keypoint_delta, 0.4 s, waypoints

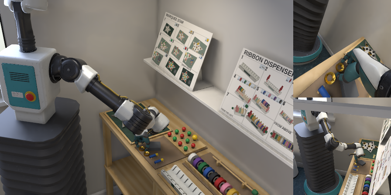R -8 1139 1475, 1 100 1, -81 0 58, 25, tips 15 19 124, 15 75 125, 6 43 74, -10 40 66, -22 39 60. Base. Camera 1160, 1 49 87, 100 -1 0

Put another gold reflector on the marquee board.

R501501500492501504505500495t500505500i500490500m500500500r500500500l500500500 B500500500
